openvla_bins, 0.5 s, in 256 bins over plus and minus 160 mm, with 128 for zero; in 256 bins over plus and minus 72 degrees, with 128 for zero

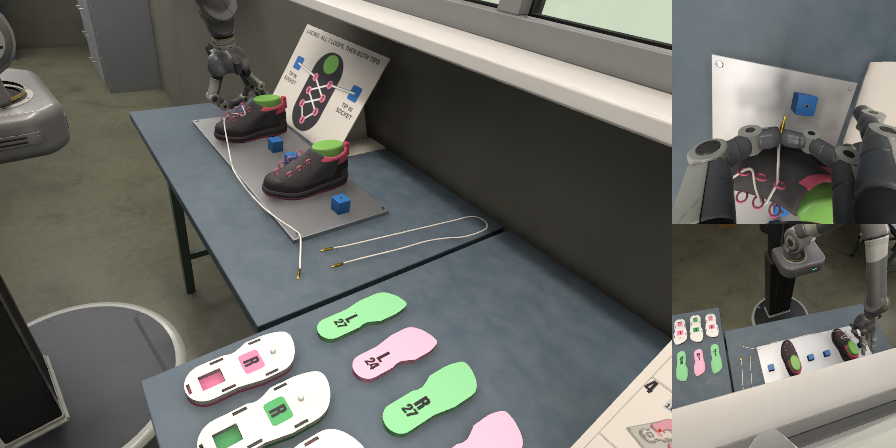R -299 -352 1230, -1 70 71, 77 -45 45, 0, tips 0 -15 158, 30 99 175, 0 6 158, -30 97 176. Base. Camera 532, 9 -81 -58

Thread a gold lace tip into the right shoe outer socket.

98 80 151 157 119 142 1 128 130 127 128 127 128 128 127 127 128 128 128 128 128 128
